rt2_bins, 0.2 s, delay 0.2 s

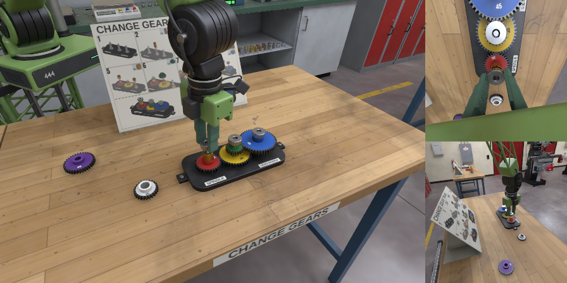R 833 -156 926, 0 0 -100, 91 -41 0, 30. Base. Camera 1048 -540 1279, -37 70 -61, 89 45 -2

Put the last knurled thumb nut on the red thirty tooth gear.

0 128 128 126 128 128 129 255 128 128 128
